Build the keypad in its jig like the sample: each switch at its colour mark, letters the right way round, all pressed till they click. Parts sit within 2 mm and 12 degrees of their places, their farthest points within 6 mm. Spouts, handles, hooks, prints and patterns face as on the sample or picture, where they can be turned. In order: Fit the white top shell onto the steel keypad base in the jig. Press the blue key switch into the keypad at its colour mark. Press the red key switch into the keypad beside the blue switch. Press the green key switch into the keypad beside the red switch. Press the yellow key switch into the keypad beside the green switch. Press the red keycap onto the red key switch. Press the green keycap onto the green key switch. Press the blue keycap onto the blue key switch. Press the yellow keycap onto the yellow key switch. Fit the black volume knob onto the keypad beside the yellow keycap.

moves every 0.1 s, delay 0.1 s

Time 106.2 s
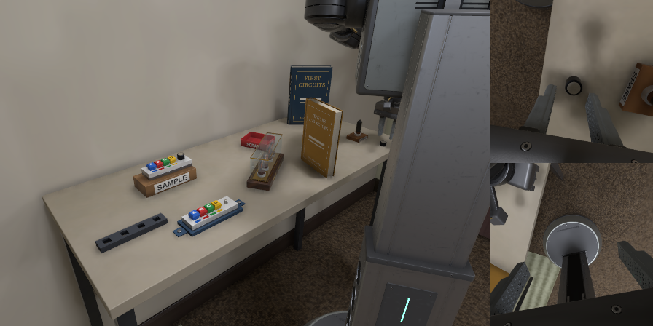C527 R653568512500600500596500473110e702461506 L640627553500600500434500575038e588528544

hold
L499501500
L499508501
L498515501
L498519500
L499518500
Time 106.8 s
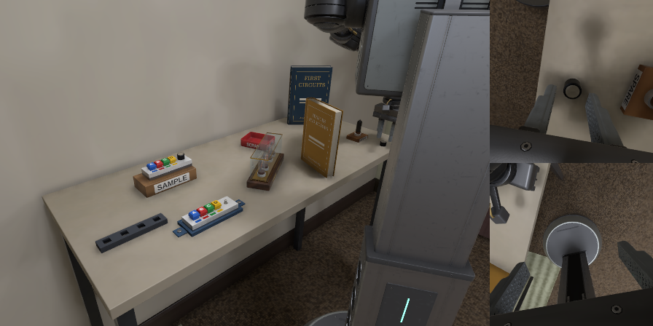C527 R653568512500600500596500473110e702461506 L640629553500600500434500575038e588531544

L500513500
L500507500
hold
hold
L500500500500500500462
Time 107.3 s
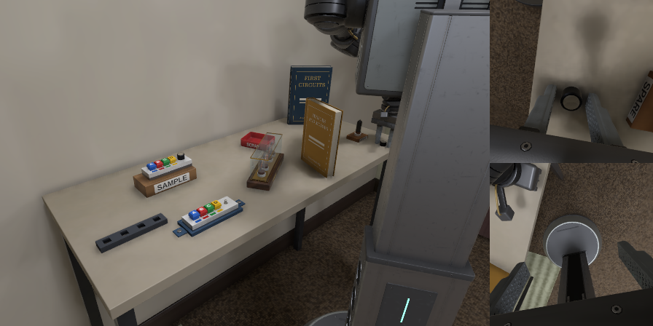C527 R653568512500600500596500473110e702461506 L639636553500600500434500575038e589534542

hold
hold
hold
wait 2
L499494499
L498488499
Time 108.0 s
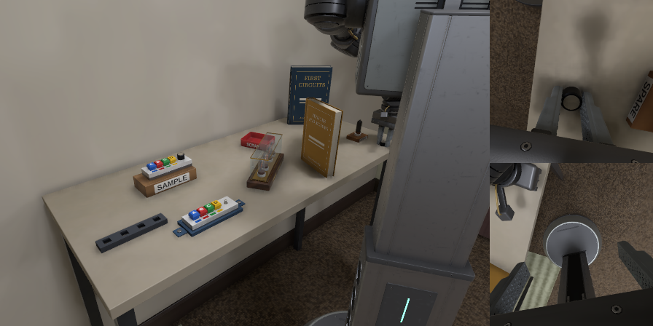C527 R653568512500600500596500473110e702461506 L639636553500600500434500575023e589534542

L491479499
L481473497
L467466495
L455464493e451475521
L445463493e443472520
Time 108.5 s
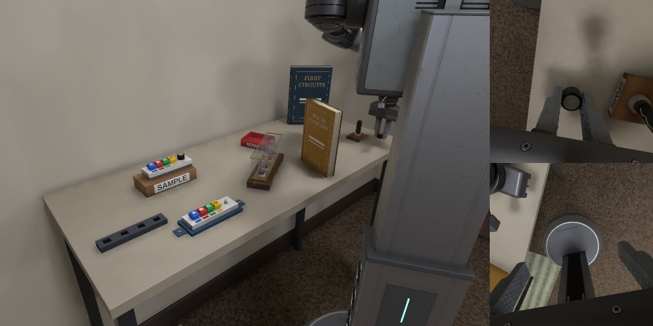C527 R653568512500600500596500473110e702461506 L635627552500600500434500575023e579528548

L440463493
L437465494e439472512
L436466497e439464508
L434471500e438467502
L432475502e433473497
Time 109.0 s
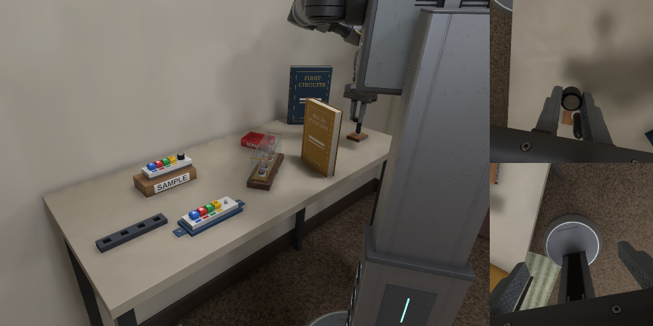C527 R653568512500600500596500473110e702461507 L605608549500600501434500575023e550513555

L430480505e431480491
L429486506e430486485
L429491508e430490479
L428499506e431496474
L429506503e436501469
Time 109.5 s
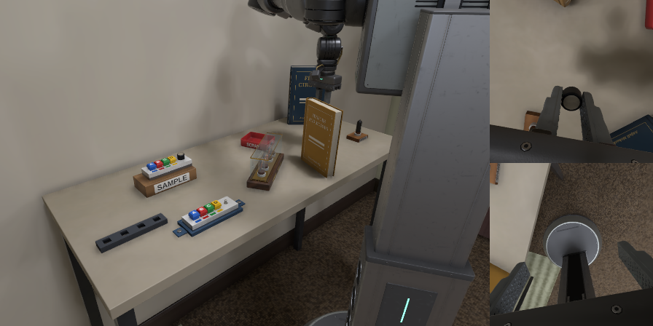C527 R653568512500600500596500473110e702461507 L571598551500600500434500575023e516504549

L429510500e439504464
L431515495e443510460
L432518490
L434520485
L436522479
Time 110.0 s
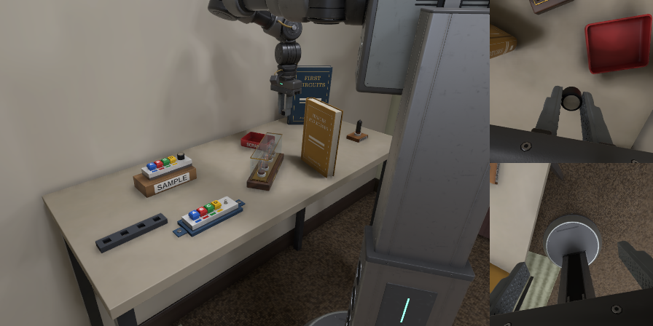C527 R653568512500600500596500473110e702461507 L536604549500600500434500575023e486506530

L439522473
L443522466
L448520459
L453518451
L460515443
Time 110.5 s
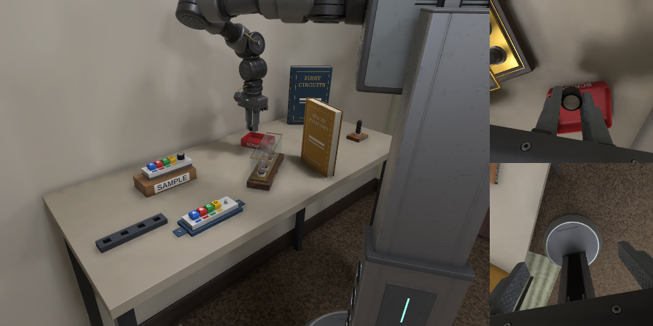C527 R653568512500600499596500473110e702461507 L507615535500600500434500575023e467509506

L468511438e478494443
L476508434e482492443
L483505432e485488448
L489503430e491482456
L491501429e495476465
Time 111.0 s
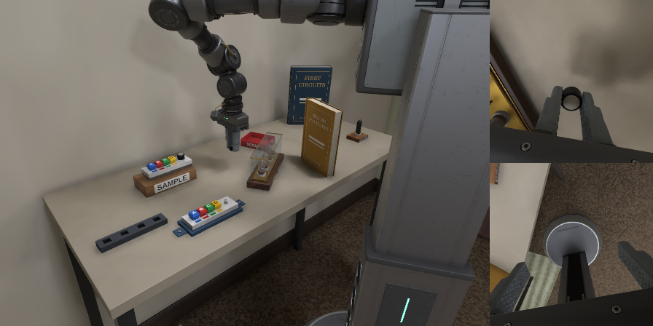C527 R653568512500600500596500473110e702461507 L492620504500600500434500575023e457506478

L495500429e498475477
L497499428e500477489
L499499430500499499500e502486505
L500499433e502499519
L501501442e503519528
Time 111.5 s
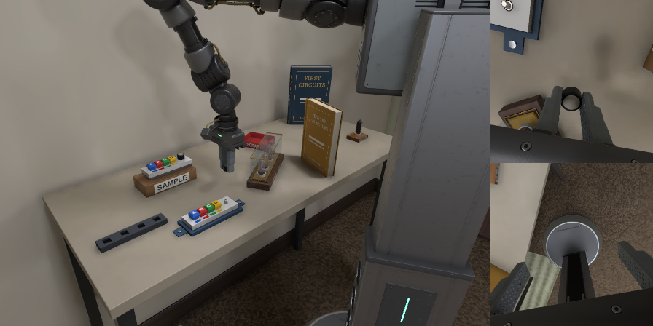C527 R653568512500600500596500473110e702461507 L490621469500600499433500575023e456496469

L501501449e505537531
L500504459
L500507467
L501510477
L501511487
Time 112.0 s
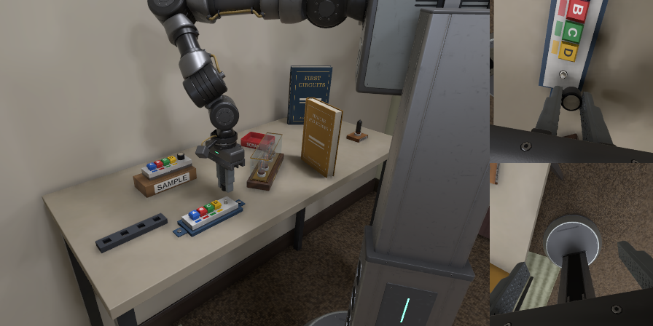C527 R653568512500600500596500473110e702461507 L490622446501600499433501575023e458512482

L501509495
L501505499500500501500
hold
hold
L500500501
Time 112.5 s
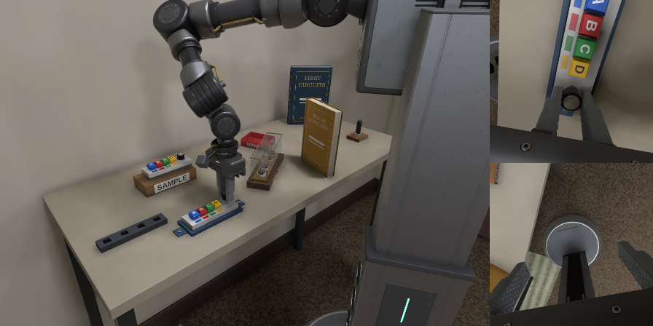C527 R653568512500600500596500473110e702461507 L491625441500600499433500574023e460521483

hold
hold
L500503500e500501497
L499506500e500502497
L499507500e501504497
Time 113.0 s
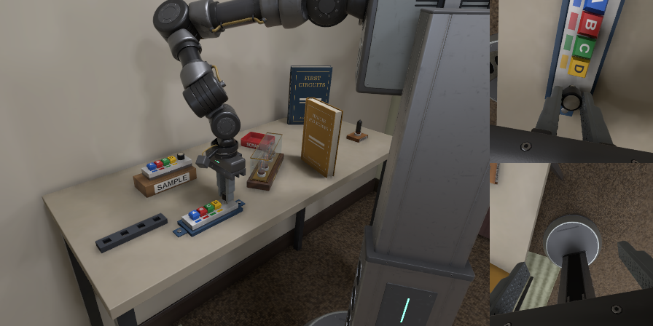C527 R653568512500600500596500473110e702461507 L491626442500600500433500574023e460520483

L500507500e501505499
L500507500e501505498
L500507500e502506498
L500506500e501504498
L500509500e501505497
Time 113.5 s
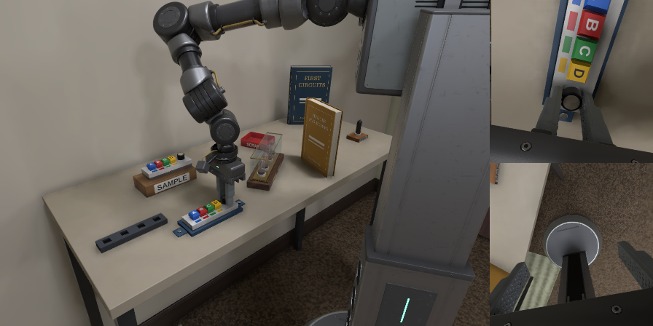C527 R653568512500600500596500473110e702461507 L490629442500600500433500574023e460522482

L500511500
L500513500
hold
hold
hold
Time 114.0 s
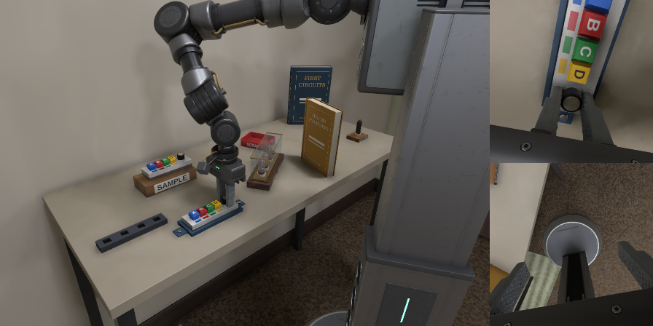C527 R653568512500600500596500473110e702461507 L490630441499600499433500574023e460522481

hold
L500505500
L500501500501501499511
L500500500
hold
hold
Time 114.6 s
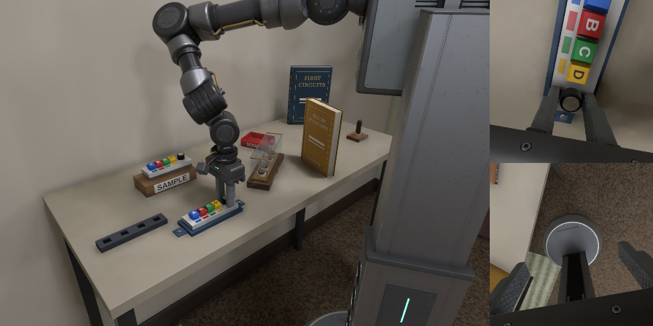C527 R653568512500600500596500473110e702461507 L490630442500600500433500575034e460522481

hold
hold
hold
hold
hold
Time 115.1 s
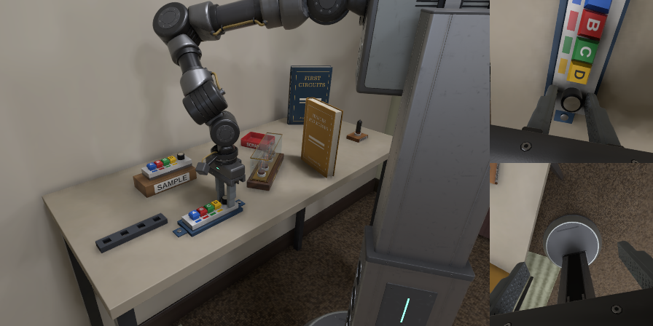C527 R653568512500600500596500473110e702461507 L491630441500600500434500575034e460522481

L500496500
L500490500500500500526
L500478500e495478497
L499467498e495471496
L492459493
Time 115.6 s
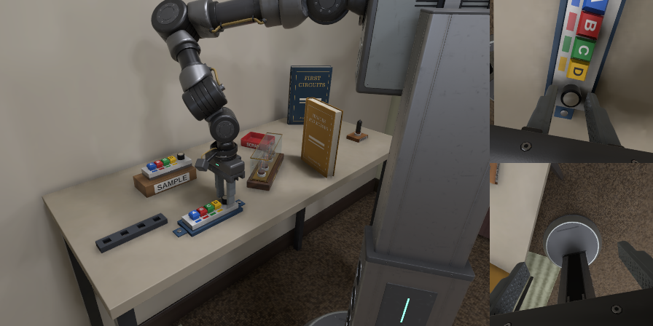C527 R653568512500600500596500473110e702461507 L491626442500600500434500575041e459519480

L486458488
L478463481
L474472478
L478484481
L486493488
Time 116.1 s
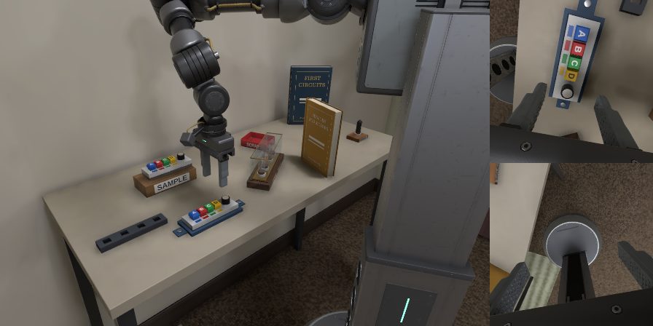C527 R653568512500600500596500473110e702461507 L483608435500600500434500575060e458506480

L495499495
hold
hold
hold
hold
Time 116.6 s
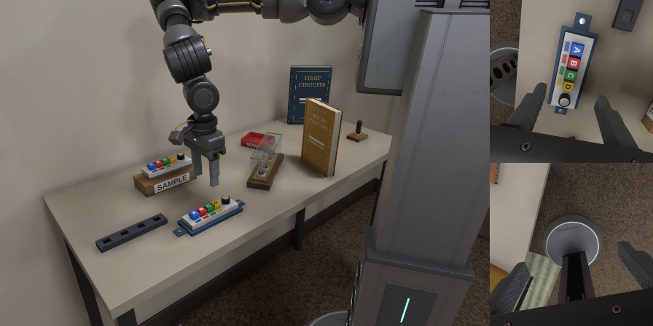C527 R653568512500600500596500473110e702461507 L479606432500600500434500575060e458506479

hold
hold
hold
hold
hold
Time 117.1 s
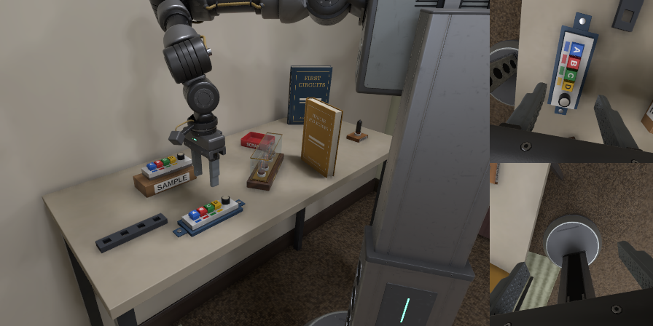C527 R653568512500600500596500473110e702461507 L479606432500600500434500575060e458506479

hold
hold
hold
hold
hold
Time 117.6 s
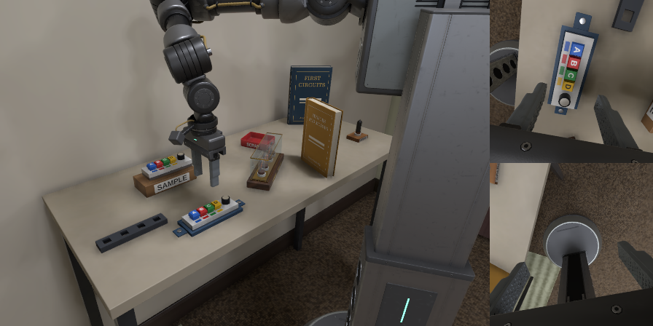C527 R653568512500600500596500473110e702461507 L479606432500600500434500575060e458506479

done
